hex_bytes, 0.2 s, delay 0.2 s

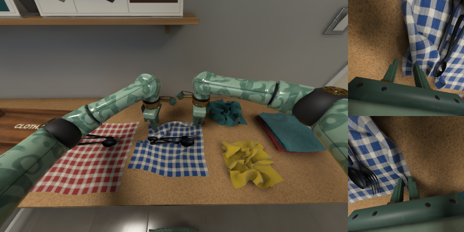R 104 423 371, -1 100 1, 13 -1 99, 13. L -89 427 362, 0 100 0, -15 0 -99, 38. Base. Head 0 46. Camera 1265, 0 72 70, 100 0 0

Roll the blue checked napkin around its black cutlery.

8037FB7FC800800800E12800800800800800800A79800800800800800
